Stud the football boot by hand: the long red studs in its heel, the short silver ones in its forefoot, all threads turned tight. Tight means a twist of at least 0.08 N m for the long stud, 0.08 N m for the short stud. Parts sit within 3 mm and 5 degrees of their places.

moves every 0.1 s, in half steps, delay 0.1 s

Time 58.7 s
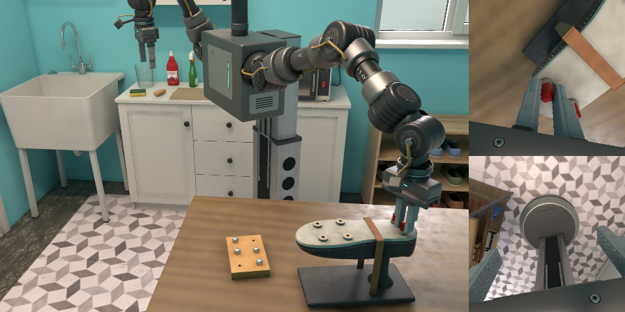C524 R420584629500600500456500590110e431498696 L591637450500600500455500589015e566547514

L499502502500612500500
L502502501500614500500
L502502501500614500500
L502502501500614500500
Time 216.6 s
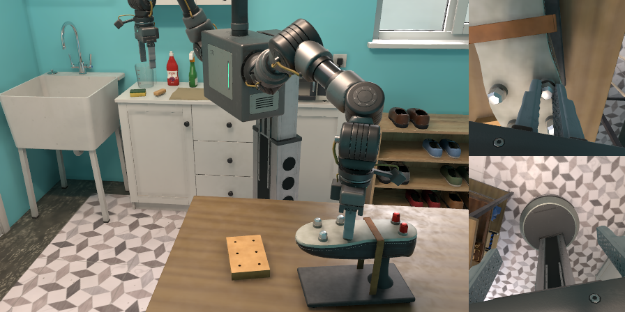C524 R420584629500600500456500590110e431498696 L559637446500600500460500408015e533547504

L498502499500620500500
L500502500500620500500
L500502500500592500500
L500502500500546500500
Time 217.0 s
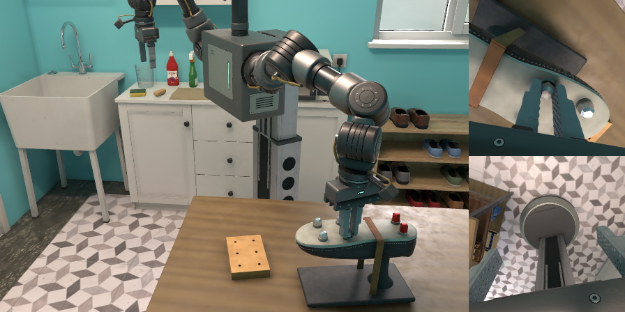C524 R420584629500600500456500590110e431498696 L559637446500600500404500473015e531553502

hold
hold
L500502500500500500510
L500502500500500500509
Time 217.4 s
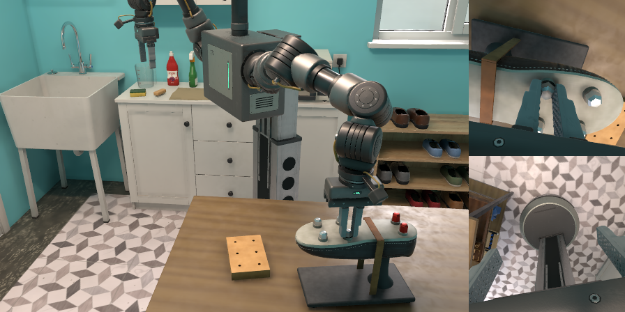C524 R420584629500600500456500590110e431498696 L559637446500600500400500494015e531555501

hold
L500500500
L499498502500490500500
L499498502500450500500
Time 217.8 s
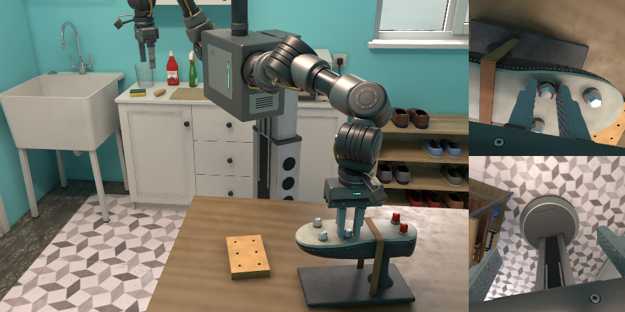C524 R420584629500600500456500590110e431498696 L559638446500600500400500494024e531555501

L500498500500408500500
L500498500498386499500
L500500500500382500500
L500500500500384500500
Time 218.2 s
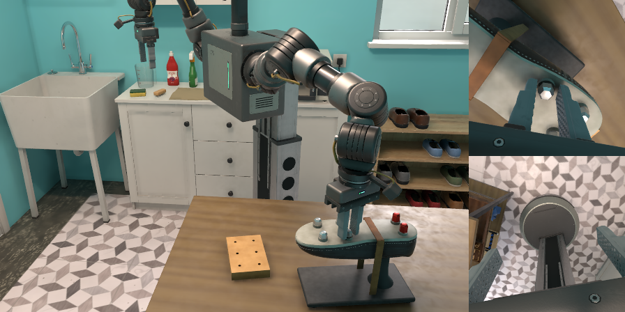C524 R420584629500600500456500590110e431498696 L559637446500600500420500441024e532551503

L500498500500384500500
L499498502500384500500
L499500502500384500500
L500500500501384498500
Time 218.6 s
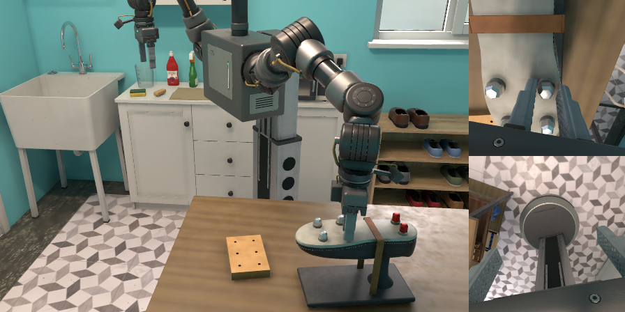C524 R420584629500600500456500590110e431498696 L559637446499600500483500402024e535545506

L500498500501382498500
L500498500500384500500
L500500500500382500500
L502500501500382500500
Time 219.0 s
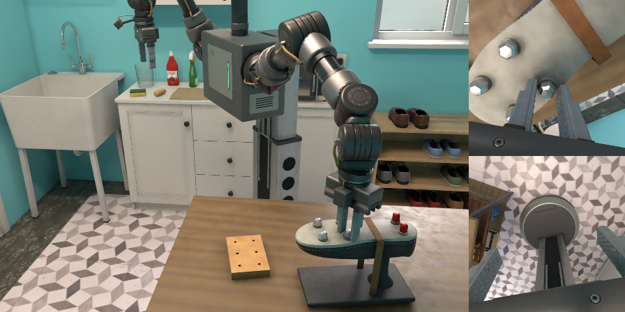C524 R420584629500600500456500590110e431498696 L559637446500600500572501430024e539541508

L500500500498382499500e515494506
L499498502501384498500
L500498500501382498500
L500498500500382500500
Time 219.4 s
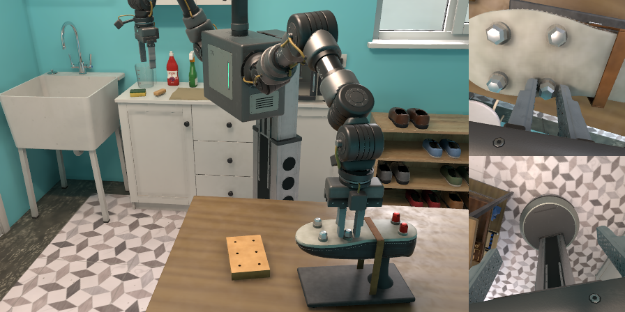C524 R420584629500600500456500590110e431498696 L559638446500600500600500500024e544540509

L500500500500382500500
L500500500500386500500
L500500500500384500500
L500500500500384500500
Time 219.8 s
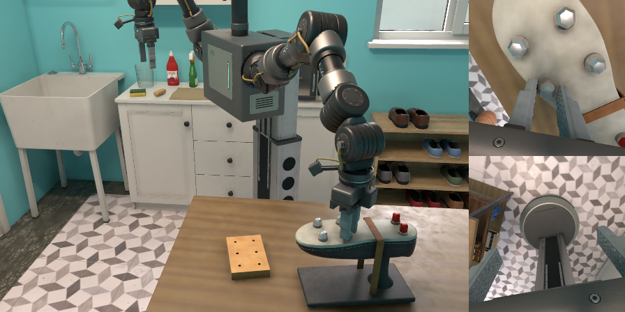C524 R420584629500600500456500590110e431498696 L559637446500600500564500577024e550541511

L499500502502384501500
L500498500502382501500
L500500500501392498486
L500500500501432498500
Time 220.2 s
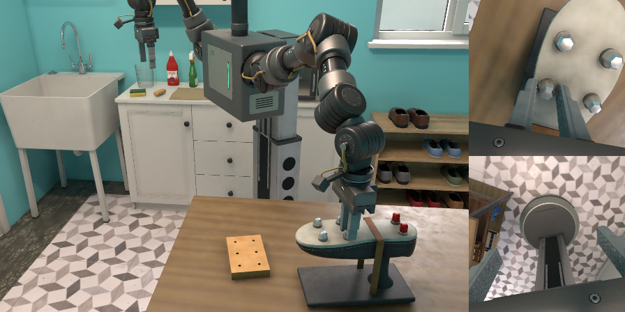C524 R420584629500600500456500590110e431498696 L559637446499600500472500596024e555544511

Le498500499
hold
hold
L502498501500500500500
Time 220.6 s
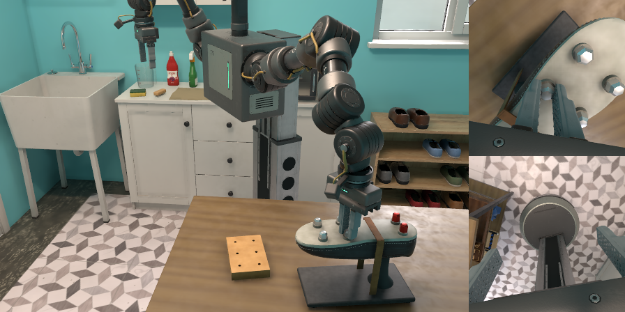C524 R420584629500600500456500590110e431498696 L559637446500600500444500583015e556545510

L502498501500508500500
L502498501500550500500
L502498501500594500500
L502498501498616499500
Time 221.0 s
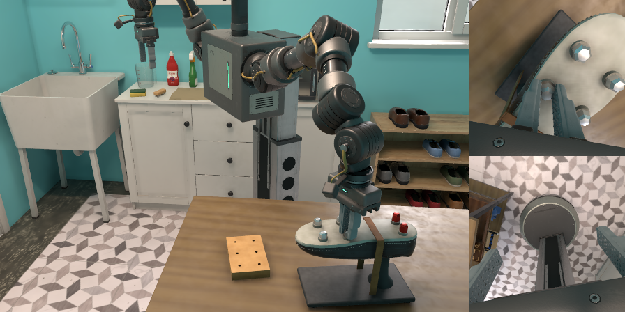C524 R420584629500600500456500590110e431498696 L559637446500600500457500590015e555545510

L502500501498622499500
L502500501500622500500
L502500499501622498500
L501500498498620499500
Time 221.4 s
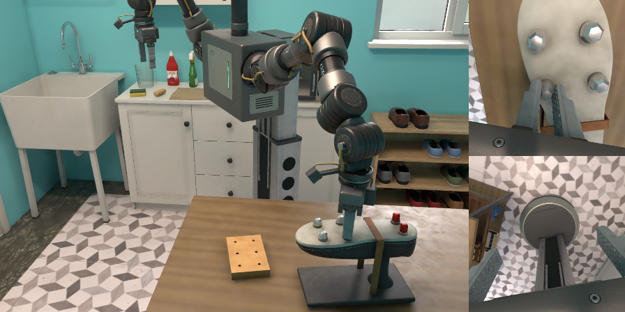C524 R420584629500600500456500590110e431498696 L559637446499600500541500591015e551542510

L501500498498620499500
L501500498498620499500e466494495
L501500498498622499500
L501500498498622499500
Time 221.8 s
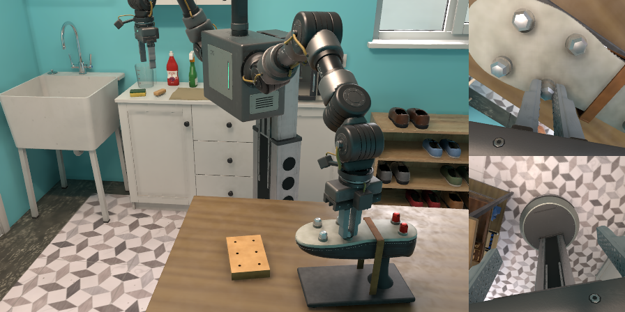C524 R420584629500600500455500590110e431498696 L559637446500600500597500525015e545540510

L501500498500620500500
L501500498500618500500
L501500498498620499500
L499500498498620499500
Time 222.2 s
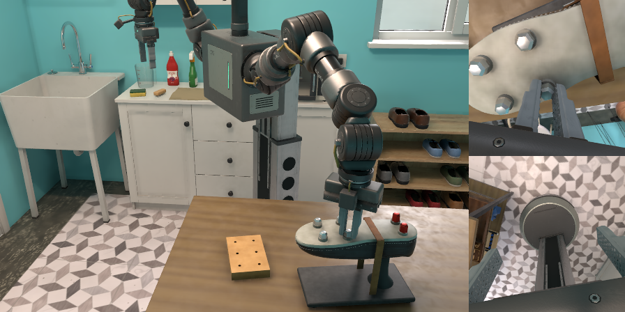C524 R420584629500600500455500590110e431498696 L559638446500600500580500440015e540541508

L499500498500618500500
L498500499500620500500
L498500499500622500500
L498500499500620500500
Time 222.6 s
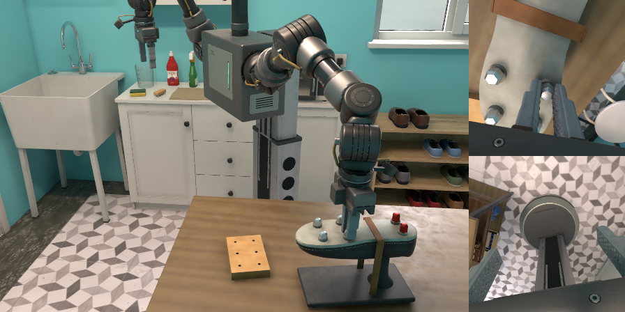C524 R420584629500600500455500590110e431498696 L560638446500600500504500400015e535545506

L498500499500620500500
L498500499500618500500
L498500501500618500500
L498500501500620500500e489536487
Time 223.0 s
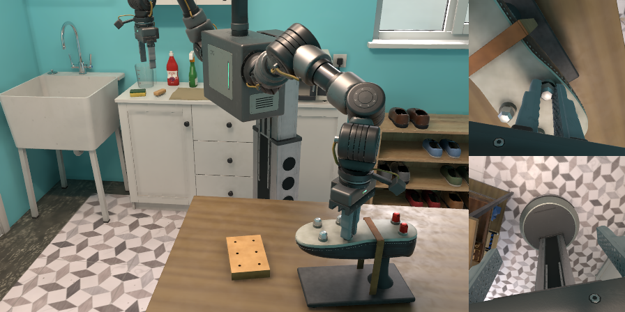C524 R420584629500600500456500590110e431498696 L560638446500600500432500426015e532550503

L499500502500610500500e494526490
L499500502500570500500
hold
L499500502500504500500
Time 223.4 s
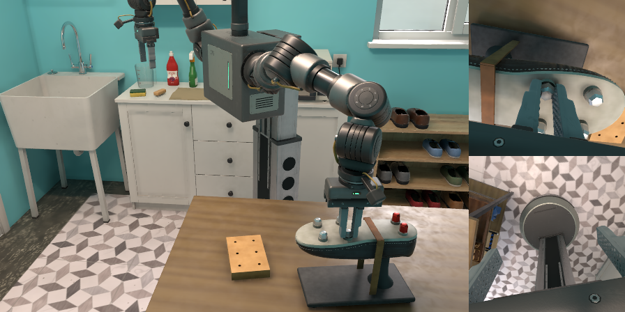C524 R420584629500600500456500590110e431498696 L559638446500600500400500502015e531555501

hold
L499500502500500500510
L499500502500498500509
hold
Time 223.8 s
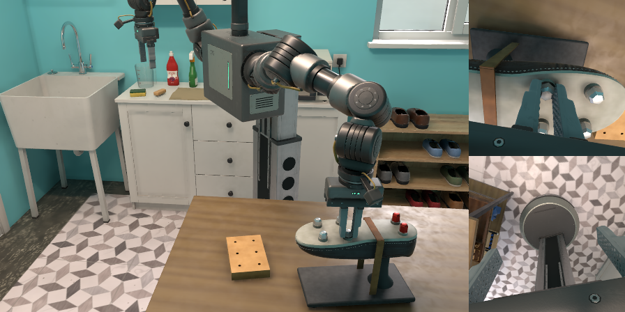C524 R420584629500600500456500590110e431498696 L559638446500600500400500505015e530555501

hold
L500500500500492500500
L500500500500454500500
L500498500500412500500
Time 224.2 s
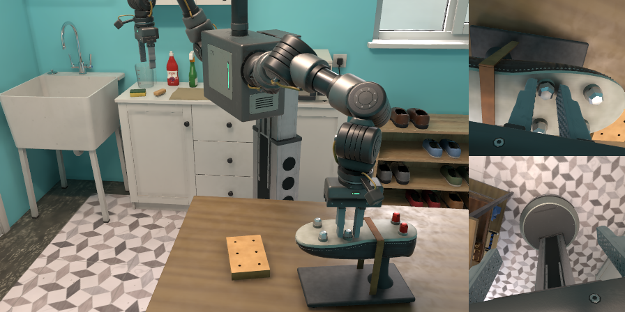C524 R420584629500600500456500590110e431498696 L559638446500600500400500502024e531555501

L500496500500390500500
L499498502500388500500
L499498502500388500500
L500498500500386500500
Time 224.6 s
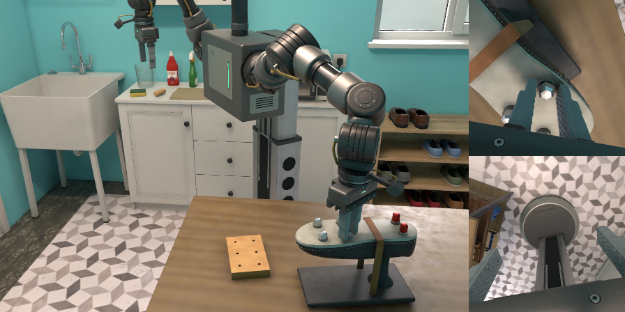C524 R420584629500600500456500590110e431498696 L559638446500600500431500428024e532549503

L500500500500386500500
L500500500500386500500
L500498500500388500500
L500498500500388500500
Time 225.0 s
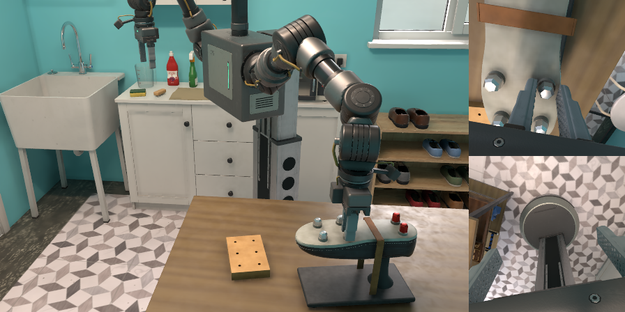C524 R420584629500600500456500590110e431498696 L559638446500600500508500400024e536544506

L500500500500388500500
L501500502501388498500
L501500502501388498500
L500498500500388500500
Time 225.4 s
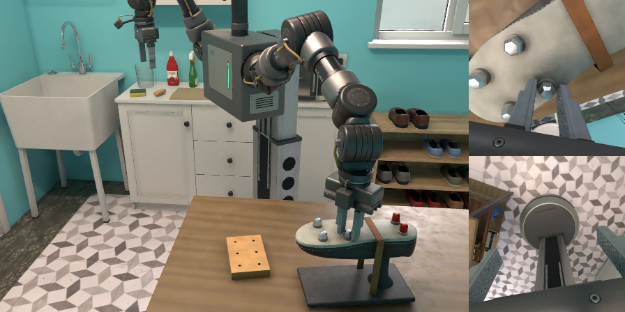C524 R420584629500600500456500590110e431498696 L559638446500600500573500432024e540541508

L500500500500386500500
L500500500500388500500
L500500500500388500500
L500498500501388498500
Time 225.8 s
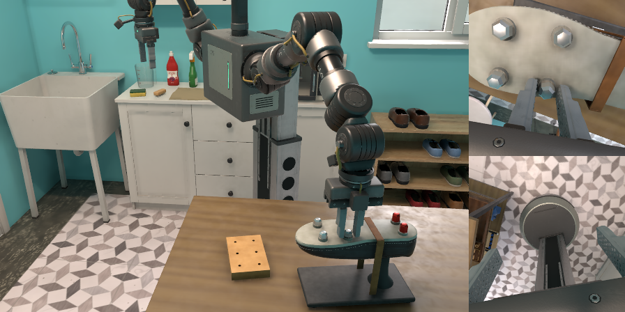C524 R420584629500600500456500590110e431498696 L559638446499600500600501509024e546540510

L500498500501386498500
L500500500500396500486
L499500502500436500500
hold
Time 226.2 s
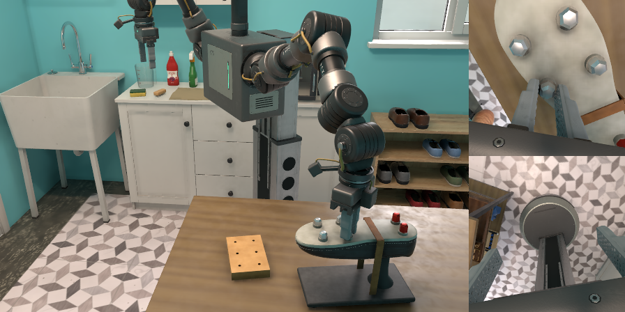C524 R420584629500600500456500590110e431498696 L559637446499600500557500582015e551541511

hold
L500500500500508500500
L500500500500546500495
L500500500500588500504
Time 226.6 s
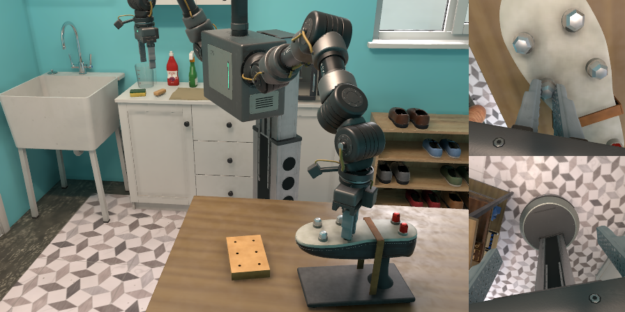C524 R420584629500600500456500590110e431498696 L559637446500600500555500583015e551541511

L500500500500608500500
L500500500498612499500e468492495
L500500500498612499500
L500500500501610498500
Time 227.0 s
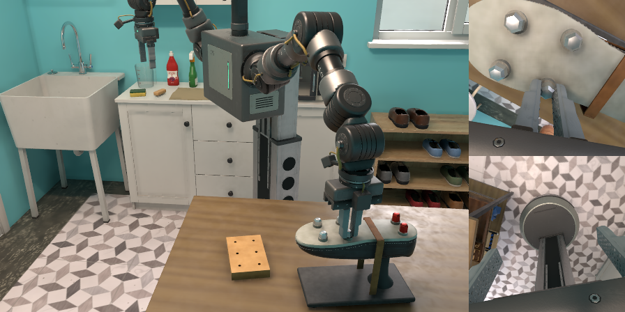C524 R420584629500600500456500590110e431498696 L559638446500600500599501516015e546540510

L500500500501610498500
L500500500500608500500
L500500500500612500500
L500500500498612499500
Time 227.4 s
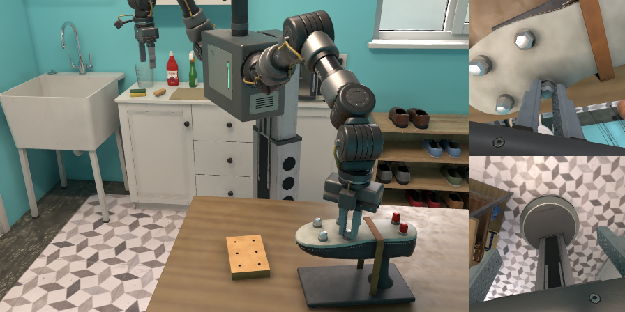C524 R420584629500600500456500590110e431498696 L559638446500600500585500448015e541541508

L500500500500612500500
L500500500500612500500
L500500500500608500500
L500500500500610500500
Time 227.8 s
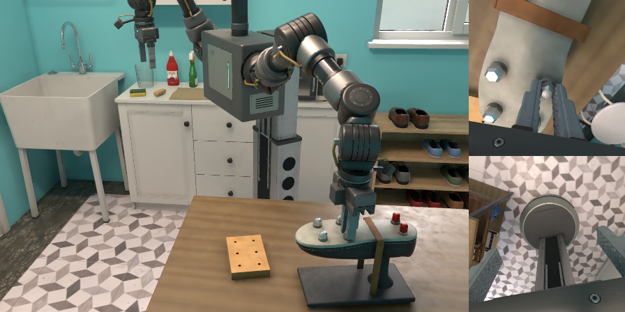C524 R420584629500600500456500590110e431498696 L559638446500600500508500400015e537543507

L500500500500610500500
L500500500500612500500
L500500500500608500500
L500500500500602500500
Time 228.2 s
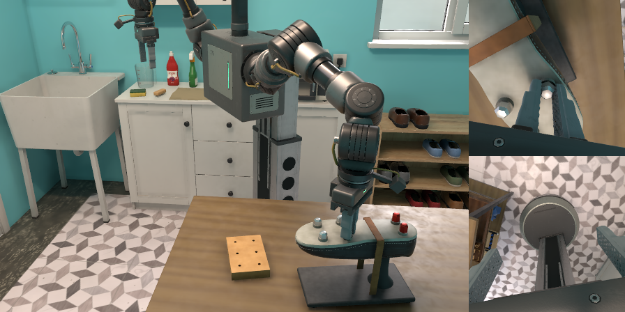C524 R420584629500600500456500590110e431498696 L559638446500600500433500426015e533547504

L500500500500580500500
L500500500500560500500
L500500500500534500504
hold
